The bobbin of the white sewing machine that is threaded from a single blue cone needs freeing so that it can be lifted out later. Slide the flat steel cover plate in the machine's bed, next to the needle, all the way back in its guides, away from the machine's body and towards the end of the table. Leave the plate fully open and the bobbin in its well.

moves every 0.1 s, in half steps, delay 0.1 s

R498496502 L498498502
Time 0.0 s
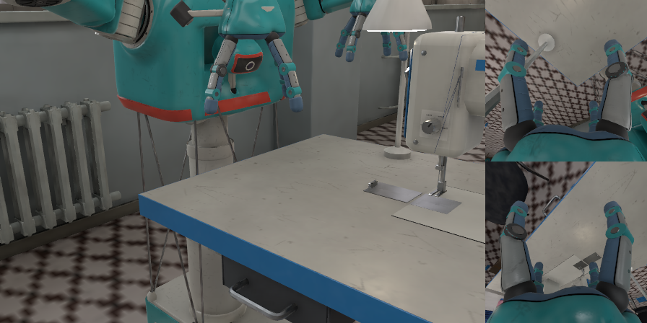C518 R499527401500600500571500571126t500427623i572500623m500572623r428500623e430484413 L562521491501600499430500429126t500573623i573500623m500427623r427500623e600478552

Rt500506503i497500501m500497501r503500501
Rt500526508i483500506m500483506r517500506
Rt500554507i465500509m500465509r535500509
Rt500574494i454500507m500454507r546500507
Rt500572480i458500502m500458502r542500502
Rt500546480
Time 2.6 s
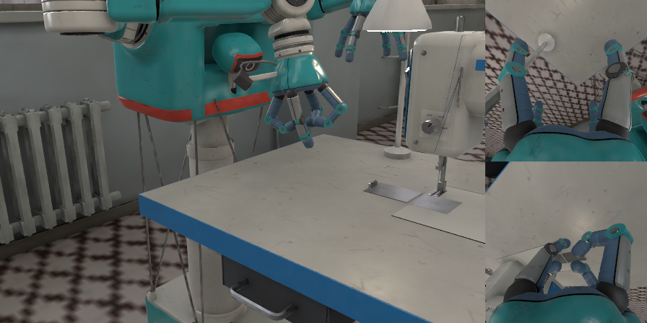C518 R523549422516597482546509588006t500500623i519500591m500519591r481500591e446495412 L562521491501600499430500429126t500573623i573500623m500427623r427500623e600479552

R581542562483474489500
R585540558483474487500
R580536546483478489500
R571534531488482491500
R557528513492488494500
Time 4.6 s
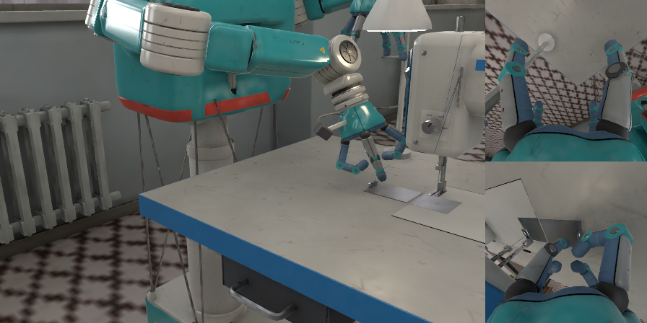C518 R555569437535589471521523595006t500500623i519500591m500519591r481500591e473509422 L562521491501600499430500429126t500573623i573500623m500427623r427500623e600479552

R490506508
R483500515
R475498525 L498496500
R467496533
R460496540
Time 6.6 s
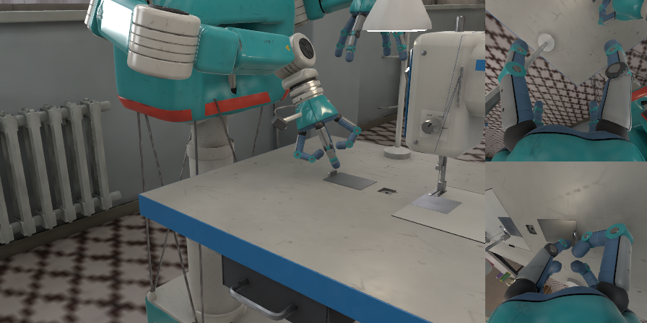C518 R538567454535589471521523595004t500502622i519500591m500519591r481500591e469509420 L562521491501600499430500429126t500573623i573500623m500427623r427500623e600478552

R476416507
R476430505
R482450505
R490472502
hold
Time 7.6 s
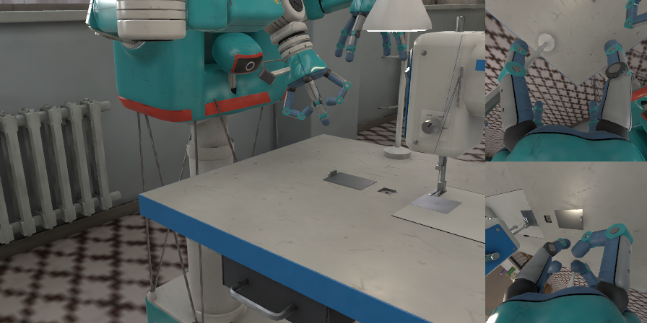C518 R533548455535589471521523595006t500500623i519500591m500519591r481500591e466497418 L562521491500600499430500429126t500573623i573500623m500427623r427500623e600479552

Rt500466508i517500526m500517526r483500526
Rt500444504i539500532m500539532r461500532
Rt500441497i548500523m500548523r452500523
Ri536500509m500536509r464500509
Rt500478493i521500499m500521499r479500499
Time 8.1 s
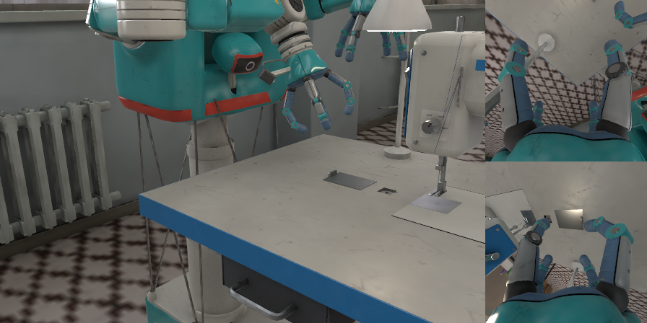C518 R533548455535589471521523595089t500449630i552500624m500552624r448500624e466497418 L562521491501600499430500429126t500573623i573500623m500427623r427500623e600479552

hold
hold
hold
hold
hold
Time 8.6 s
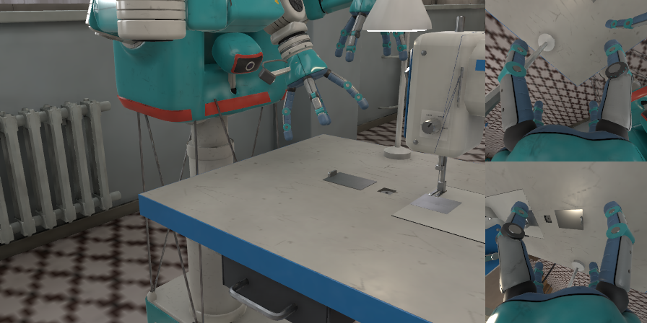C518 R533548455535589471521523595126t500428623i572500623m500572623r428500623e466497418 L562521491501600499430500429126t500573623i573500623m500427623r427500623e600479552

hold
hold
hold
hold
hold
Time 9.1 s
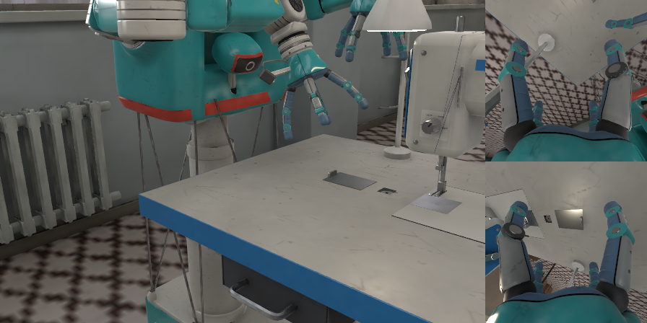C518 R533548455535589471521523595126t500427623i572500623m500572623r428500623e466497418 L562521491501600499430500429126t500573623i573500623m500427623r427500623e600479552

hold
hold
hold
hold
hold
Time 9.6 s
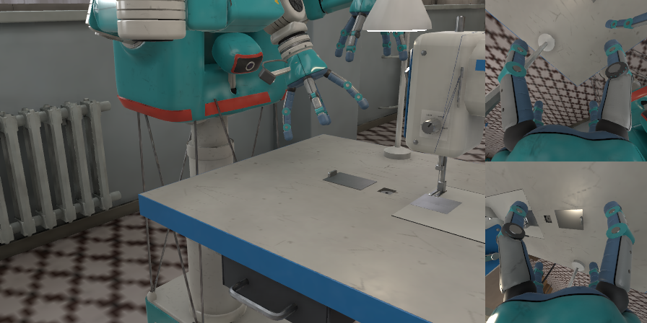C518 R533548455535589471521523595126t500427623i572500623m500572623r428500623e466497418 L562521491501600499430500429126t500573623i573500623m500427623r427500623e600479552

done
